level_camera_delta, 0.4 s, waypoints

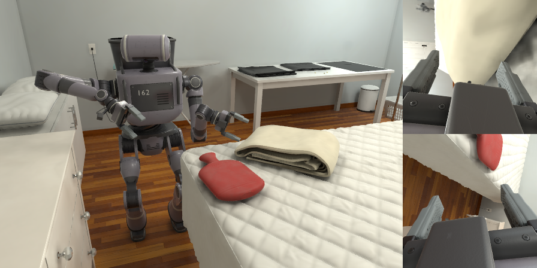R -277 450 1193, 75 53 -41, 46 -85 -26, 94. L 190 521 1331, 89 35 -28, -34 94 7, 94. Camera 1418, 0 38 93, 100 1 0

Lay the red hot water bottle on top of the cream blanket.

R500500500 L437465457467507535500
